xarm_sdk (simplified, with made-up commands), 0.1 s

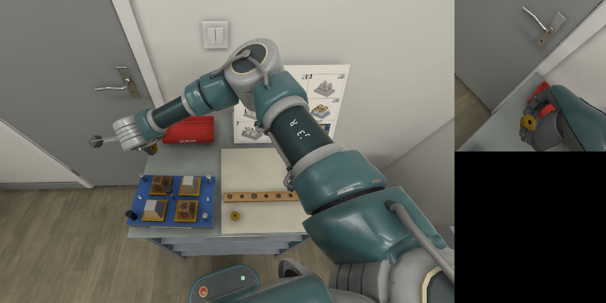R 580 130 99, 0 1 -100, 100 -3 0, 20, tips 16 28 124, 23 62 125, 6 65 125, -10 43 56, -22 42 50. Base. Head -16 55. Camera 124 -20 648, 55 -16 -82, -27 -96 0
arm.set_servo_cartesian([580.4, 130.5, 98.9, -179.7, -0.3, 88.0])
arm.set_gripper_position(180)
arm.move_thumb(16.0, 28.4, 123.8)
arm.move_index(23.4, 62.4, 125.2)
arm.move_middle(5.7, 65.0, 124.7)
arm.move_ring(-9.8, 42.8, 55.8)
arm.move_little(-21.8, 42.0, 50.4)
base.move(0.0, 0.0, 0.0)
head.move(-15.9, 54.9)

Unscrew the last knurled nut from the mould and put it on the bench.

arm.set_servo_cartesian([582.7, 129.9, 66.4, -180.1, -0.2, 86.8])
arm.set_gripper_position(47)
arm.move_thumb(16.6, 41.7, 120.0)
arm.move_index(22.6, 57.0, 123.1)
arm.move_middle(6.4, 58.2, 122.6)
arm.move_ring(-9.9, 43.0, 55.6)
arm.move_little(-21.2, 41.2, 50.8)
